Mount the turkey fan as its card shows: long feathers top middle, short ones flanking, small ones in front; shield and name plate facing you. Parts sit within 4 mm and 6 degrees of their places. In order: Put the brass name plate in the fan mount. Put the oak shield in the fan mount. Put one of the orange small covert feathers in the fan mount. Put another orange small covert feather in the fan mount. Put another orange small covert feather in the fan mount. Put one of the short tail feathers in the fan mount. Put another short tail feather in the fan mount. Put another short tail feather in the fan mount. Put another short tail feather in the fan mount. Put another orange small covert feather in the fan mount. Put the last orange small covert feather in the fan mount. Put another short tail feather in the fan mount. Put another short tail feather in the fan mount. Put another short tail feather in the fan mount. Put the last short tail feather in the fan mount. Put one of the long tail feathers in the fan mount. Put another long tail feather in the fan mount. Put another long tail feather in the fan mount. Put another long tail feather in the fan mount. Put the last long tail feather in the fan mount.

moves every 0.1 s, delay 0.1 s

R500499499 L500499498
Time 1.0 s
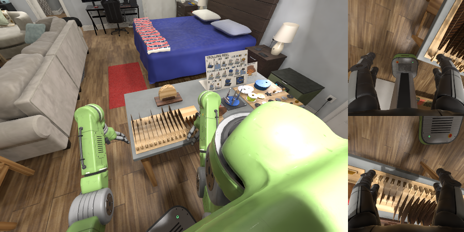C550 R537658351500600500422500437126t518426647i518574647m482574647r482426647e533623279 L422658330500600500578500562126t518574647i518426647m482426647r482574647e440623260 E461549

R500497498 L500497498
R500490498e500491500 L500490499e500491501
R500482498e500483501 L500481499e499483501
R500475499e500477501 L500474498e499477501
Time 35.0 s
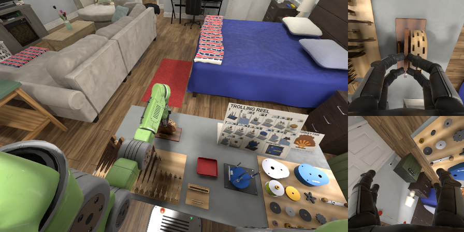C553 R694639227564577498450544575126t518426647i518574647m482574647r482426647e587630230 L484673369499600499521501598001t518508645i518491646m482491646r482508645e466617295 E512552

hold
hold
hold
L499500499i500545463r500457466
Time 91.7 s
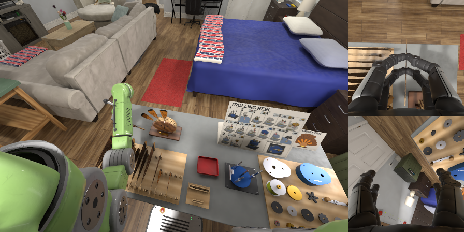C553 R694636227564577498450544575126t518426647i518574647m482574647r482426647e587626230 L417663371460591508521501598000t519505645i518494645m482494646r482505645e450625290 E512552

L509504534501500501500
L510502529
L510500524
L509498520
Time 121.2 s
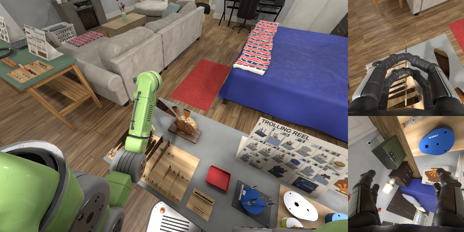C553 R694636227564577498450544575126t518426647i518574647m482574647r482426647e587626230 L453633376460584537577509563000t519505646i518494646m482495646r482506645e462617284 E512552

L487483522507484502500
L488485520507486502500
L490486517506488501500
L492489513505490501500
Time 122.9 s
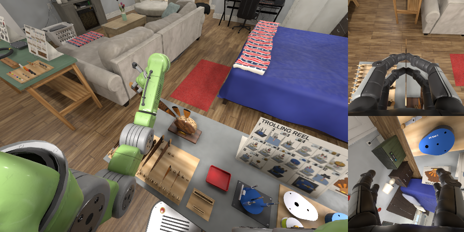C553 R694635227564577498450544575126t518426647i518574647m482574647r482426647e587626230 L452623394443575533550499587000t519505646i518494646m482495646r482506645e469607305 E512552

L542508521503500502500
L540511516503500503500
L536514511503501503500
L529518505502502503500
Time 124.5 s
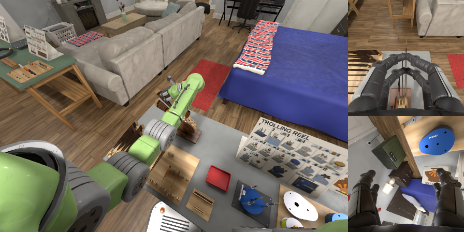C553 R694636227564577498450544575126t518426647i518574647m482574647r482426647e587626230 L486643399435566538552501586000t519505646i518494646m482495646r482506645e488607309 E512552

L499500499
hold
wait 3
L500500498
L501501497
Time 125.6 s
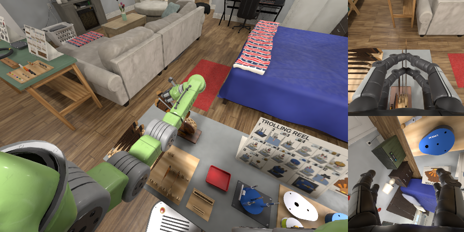C553 R694636227564577498450544575126t518426647i518574647m482574647r482426647e586626230 L487645399435567537552502586000t519505646i518494646m482495646r482506645e488607309 E512552

L502503497
hold
hold
L502502497
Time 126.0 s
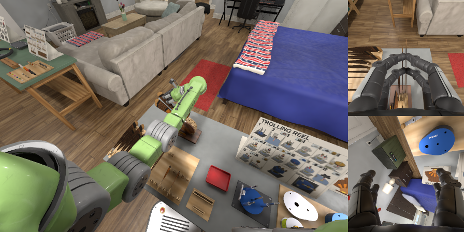C553 R694636227564577498450544575126t518426647i518574647m482574647r482426647e586626230 L489647398435566538552502586000t519505646i518494646m482495646r482506645e489608308 E512552

L504505495
L506507495
L505507495
L504505496
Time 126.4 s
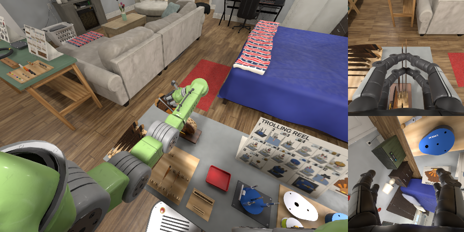C553 R694636227564577498450544575126t518426647i518574647m482574647r482426647e587626230 L491649396435566538552502586000t519505646i518494646m482495646r482505645e490608308 E512552

L503504496
hold
L500503497
hold
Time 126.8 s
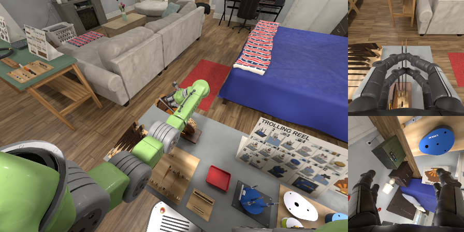C553 R694635227564577498450544575126t518426647i518574647m482574647r482426647e587626230 L493650396435566538552502586000t519505646i518494646m482495646r482505645e491609307 E512552

Lt499469478i500544461r500459468
Lt499475485i500537473m500535475r500467478
L499501498t500491495i500514493m500514493r500487494
L498500499t500501500i500500501m500500501r500500501
Lt500501500i500499500m500499500r500501500
L500498498t500501500i500499500m500499500r500501500
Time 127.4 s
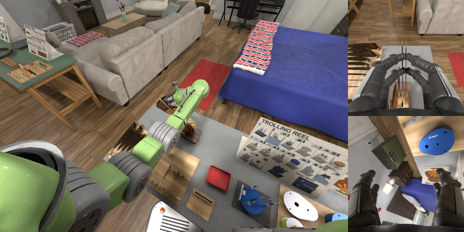C553 R694636227564577498450544575126t518426647i518574647m482574647r482426647e587626230 L492650396435566538552502586000t519506646i518493646m482494646r482507646e491609307 E512552

L503493496t500501499i500499499m500499499r500501499
L507488494t500504499i500496499m500496499r500504499
L508485491499501500500t500506500i500495500m500494500r500505500
L506485489499502500500m500495500
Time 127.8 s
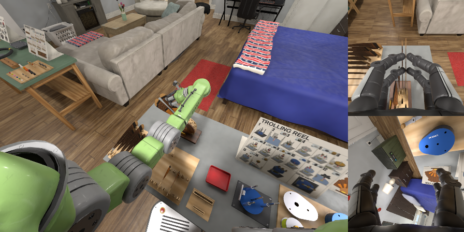C553 R694635227564577498450544575126t518426647i518574647m482574647r482426647e586626230 L494647395436567538552502586002t519509646i518490646m482491646r482509646e491608307 E512552

L499488487497505499500i500498501
L492494485495509499500
L485497484493512498500
L481500482491513498500
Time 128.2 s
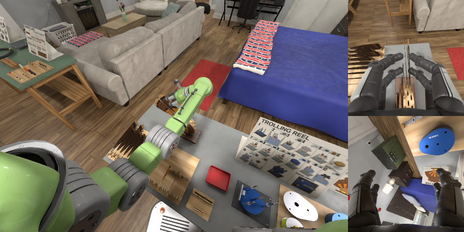C553 R694636227564577498450544575126t518426647i518574647m482574647r482426647e586626230 L495643390439569540559505581011t519513646i518486647m482486646r482513646e489610302 E512552

L479503481490515498500
L480506480490516498500
L481508481490516497500
L482510481490516497500
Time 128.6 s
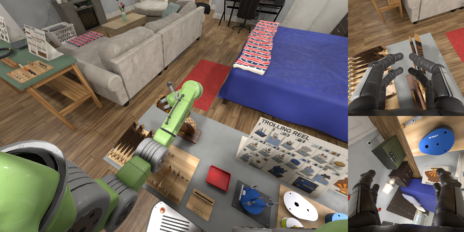C553 R694635227564577498450544575126t518426647i518574647m482574647r482426647e587626230 L488644382451576543576512564011t519514646i518486647m482486646r482513646e479617292 E512552

L483512481490516498500
L483512481490516498500
L483512481490516497500
L483512481490515497500
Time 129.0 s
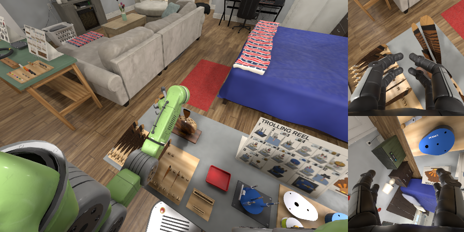C553 R694636227564577498450544575126t518426647i518574647m482574647r482426647e587626230 L481649374465584541589517542011t519514646i518486647m482486646r482513646e470621283 E512552

L483513481490515498500
L484513481490516498500
L485513481490516497500
L484513481490516497500
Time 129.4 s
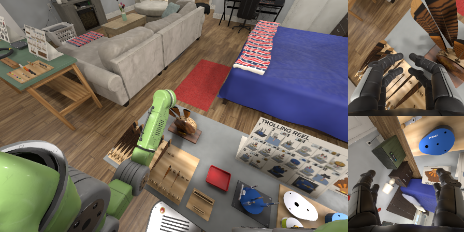C553 R694636227564577498450544575126t518426647i518574647m482574647r482426647e587626230 L475655366477591536597518517011t519514646i518486647m482486646r482513646e464624276 E512552

L484513482490516497500
L484513482490516497500t500498501i500502500m500502501r500499501
L484513481490516497500t500498499i500506498m500504499r500496499
L484513480490516497500t500490496i500516493m500515494r500486494
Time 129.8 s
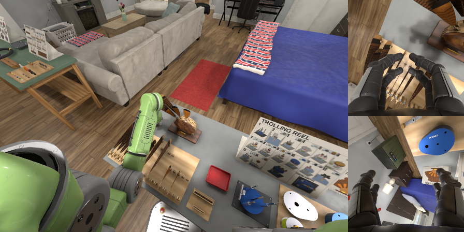C553 R694636227564577498450544575126t518426647i518574647m482574647r482426647e587626230 L469661359489596526599514491011t519513646i518487647m482486646r482513646e459624271 E512552

L485514481490516497500t500497499i500504499m500504499r500496499
L486514481491516497500t500501502i500496502m500497502r500503502
L487514482492515498500
L488514483493513498500
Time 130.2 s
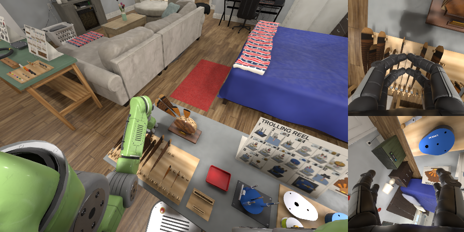C553 R694636227564577498450544575126t518426647i518574647m482574647r482426647e587626230 L464667350498599514594506466000t519509646i518493645m482492645r482508645e456623267 E512552

L490517484494510498500m500499500
L492520487496508499500
L495521492498505500500
L498520496499502500500
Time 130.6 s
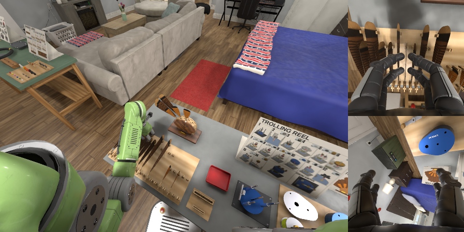C553 R694636227564577498450544575126t518426647i518574647m482574647r482426647e587626230 L460674344502600505587501451006t519511647i518489647m482489647r482511647e455624264 E512552

L499516500
L499513501
hold
L499502500
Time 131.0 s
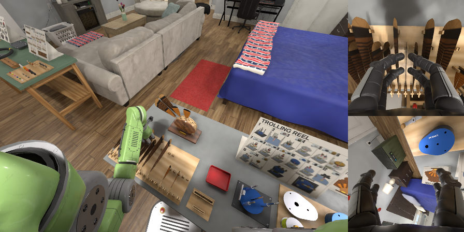C553 R694636227564577498450544575126t518426647i518574647m482574647r482426647e587626230 L460682343502600504586500449006t519511647i518489647m482489646r482512647e455626264 E512552

L499500499
hold
hold
hold
L500502500500499499500
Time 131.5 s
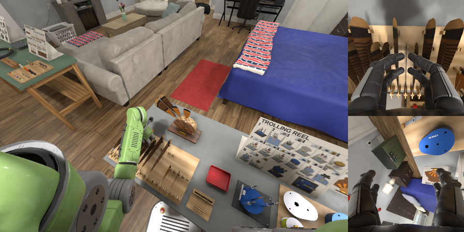C553 R694636227564577498450544575126t518426647i518574647m482574647r482426647e587626230 L460682343502600505586500449006t519511647i518489647m482489646r482512647e455627264 E512552

L500505500
L500508500
L499508500
L499507500
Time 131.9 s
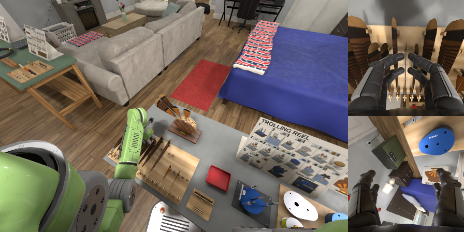C553 R694636227564577498450544575126t518426647i518574647m482574647r482426647e587626230 L460685343503600504587500450006t519511647i518489647m482489646r482512647e455627264 E512552

L499505500
hold
hold
L499500499t500496500i500503500m500502500r500497500
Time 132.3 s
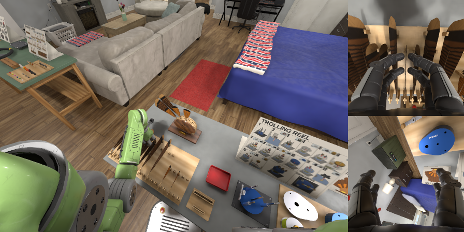C553 R694636227564577498450544575126t518426647i518574647m482574647r482426647e587626230 L460687344503600504587500450006t519511647i518489647m482489646r482512647e455628264 E512552

Lt500494500i500505500m500505500r500495500
L499501499500499500500t500494500i500505500r500494500
Li500505500m500505500r500494500
Lt499492496i500510496m500509496r500491496
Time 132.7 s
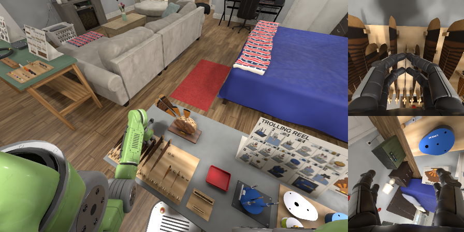C553 R694636227564577498450544575126t518426647i518574647m482574647r482426647e587626230 L460687344503600505587500451000t519507648i518492647m482492647r482507647e455628264 E512552

Lt499479487i500528482m500528483r500473483
Lt500468477i500542466m500541467r500460467
Lt500466475i500545461m500544462r500457463
Li500544462m500544463r500458464
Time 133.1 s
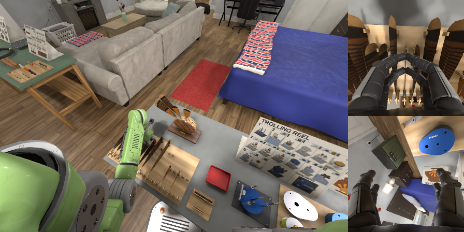C553 R694636227564577498450544575126t518426647i518574647m482574647r482426647e587626230 L460687343503600504587500451000t518505646i518494646m482493646r482505645e455628264 E512552

Lt500468476i500544463m500543464r500459465
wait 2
L499490500
L499481500
L499474502501499500500
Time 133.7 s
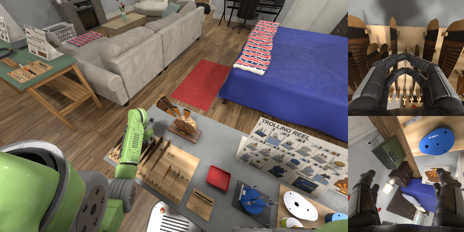C553 R694636227564577498450544575126t518426647i518574647m482574647r482426647e587626230 L460684344503600505587500451000t519504646i518494646m482494646r482505645e455628264 E512552

L498471504501497500500
L498468507502493501500
L498467509504490501500
L498464511506487501500
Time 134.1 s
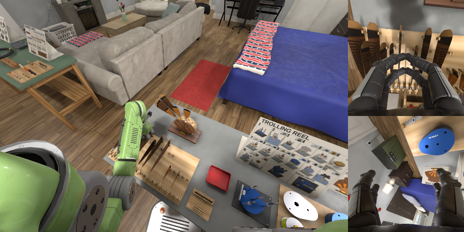C553 R694636227564577498450544575126t518426647i518574647m482574647r482426647e587626230 L460672346501600508590502457000t519504646i518494646m482494646r482505645e455624266 E512552

L498462512508485502500
L498462511508484502500
L498464509509484502500
L498467508509484502500
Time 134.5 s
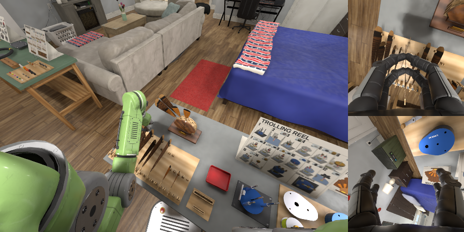C553 R694636227564577498450544575126t518426647i518574647m482574647r482426647e587626230 L459656351496598519597508478000t519504646i518493646m482494646r482505645e456621267 E512552

L498469507510484502500
L498472507510484502500
L498474507510484502500
L498476509509484502500
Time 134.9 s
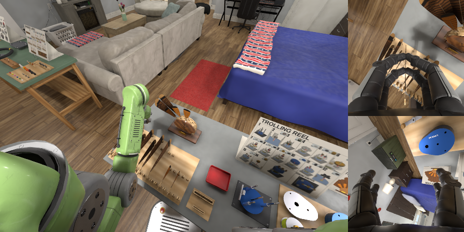C553 R694636227564577498450544575126t518426647i518574647m482574647r482426647e587626230 L459643355487594531599513504000t519504646i518493646m482494646r482505645e457619268 E512552

L498479511509484502500i500544462r500459466
L499481513509484503500
L499481514509484503500
L500481515509484503500
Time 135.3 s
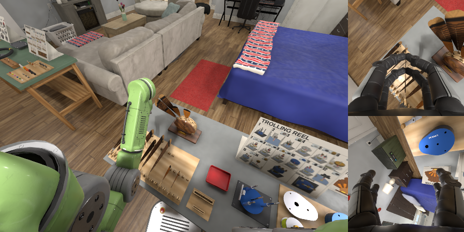C553 R694636227564577498450544575126t518426647i518574647m482574647r482426647e587626230 L458634361475589539595514529000t519504646i518493646m482494645r482505645e459618271 E512552

L500482515509483503500
L499482515509483503500
L500482516509484502500
L500482516509484502500
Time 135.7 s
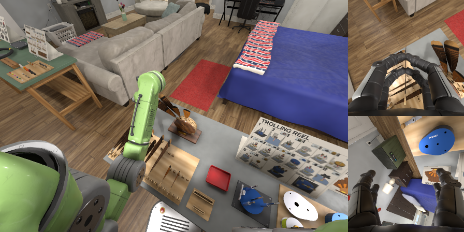C553 R694636227564577498450544575126t518426647i518574647m482574647r482426647e587626230 L458626368461582542584512553000t519504646i518493646m482494645r482505645e463615278 E512552

L500483516509484503500
L499483516509484503500
L499483516508484503500
L499484514508486502500
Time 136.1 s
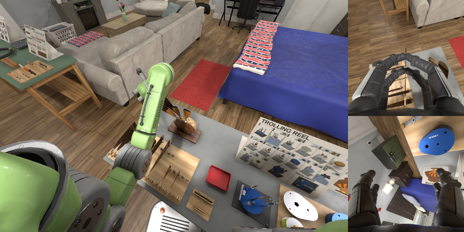C553 R694636227564577498450544575126t518426647i518574647m482574647r482426647e587626230 L458619375448575541568507573000t519504646i518493646m482494645r482505645e467612286 E512552

L500486512507488502500
L499489509506490502500
L499491507505492501500
L499494505504494501500
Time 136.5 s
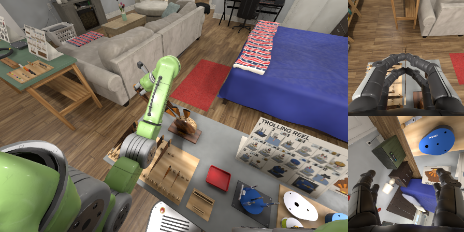C553 R694636227564577498450544575126t518426647i518574647m482574647r482426647e587626230 L458613380439570537554502584000t519504646i518493646m482494645r482505645e471607293 E512552

L499495504503496501500t500469477i500545461
L498497502
hold
hold
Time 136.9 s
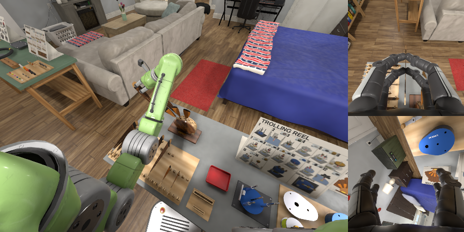C553 R694636227564577498450544575126t518426647i518574647m482574647r482426647e587626230 L458611382437568537550500587000t519504646i518494646m482494645r482505645e472606296 E512552

hold
hold
L505497506501499500500
L512495514503498501500
L519493522504498502500
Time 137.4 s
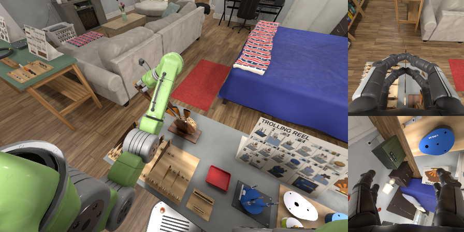C553 R694635227564577498450544575126t518426647i518574647m482574647r482426647e587626230 L460611384436568537549499587000t519504646i518494646m482494645r482505645e473605297 E512552

L523493526505498502500
L527494526506498503500
L529497524506498503500
L529502515505499503500
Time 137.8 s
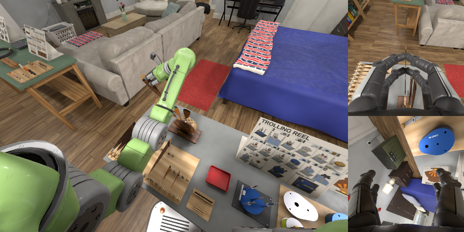C553 R694636227564577498450544575126t518426647i518574647m482574647r482426647e587626230 L470608395432562538545495589000t519504646i518494646m482494645r482505645e480600305 E512552

L528508506503501503500
L528516498501502503500
L527522492500502503500
L523524490499502503500
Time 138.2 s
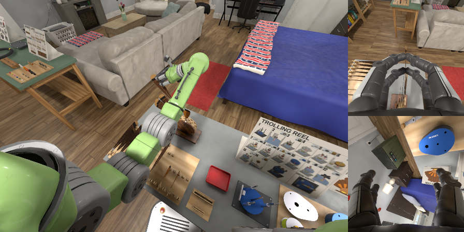C553 R694636227564577498450544575126t518426647i518574647m482574647r482426647e586626230 L483613397429558540546495589000t519504646i518494646m482494645r482505645e488597308 E512552

L517524491499502503500
L511521493499502502500
L506520494499502501500t501469478i499545460m499543463r499459467
L501517496499502501500
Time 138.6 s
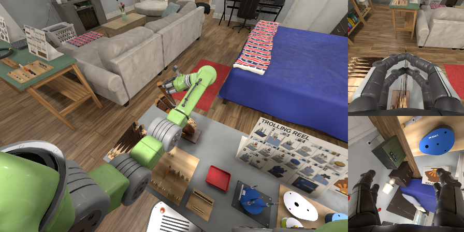C553 R694636227564577498450544575126t518426647i518574647m482574647r482426647e586626230 L490623394427555541548498587000t519504646i518494646m482494645r482505645e492601306 E512552

L498515498499501501500
L498513498499501501500
L500512497
L503509497
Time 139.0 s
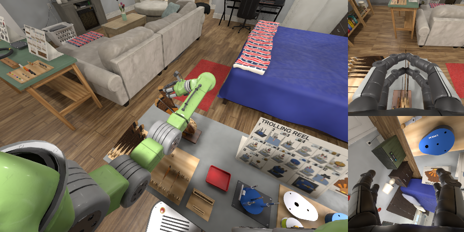C553 R694635227564577498450544575126t518426647i518574647m482574647r482426647e587626230 L490630394427554542550500587000t519504646i518494646m482494645r482505645e492605305 E512552

L503506497
L503505497
L502505496
hold
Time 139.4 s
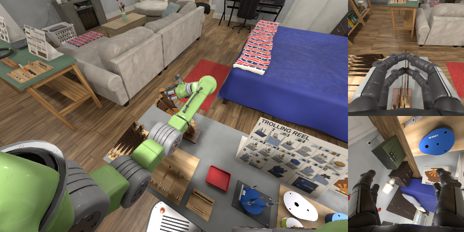C553 R694636227564577498450544575126t518426647i518574647m482574647r482426647e586626230 L492633393427555542550500587000t519504646i518494646m482494645r482505645e492606304 E512552

hold
L499499499
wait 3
L499500499500500501500
L499501498
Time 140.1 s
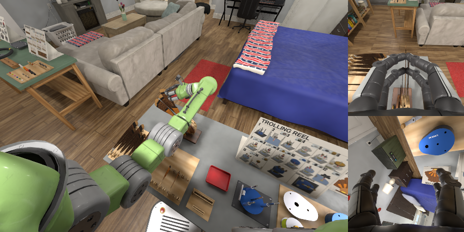C553 R694636227564577498450544575126t518426647i518574647m482574647r482426647e586626230 L493633392427555542550500587000t519504646i518494646m482494645r482505645e493606304 E512552

L500502498
L501504497
L502505497
L502506496
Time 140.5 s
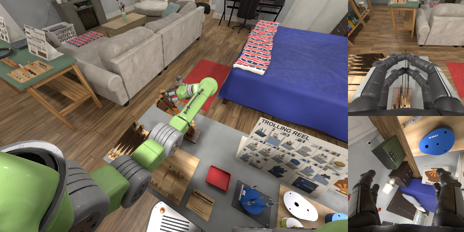C553 R694636227564577498450544575126t518426647i518574647m482574647r482426647e586626230 L493634392427554542550501587000t519504646i518494646m482494645r482505645e493606304 E512552

L501504497
hold
hold
L499499499
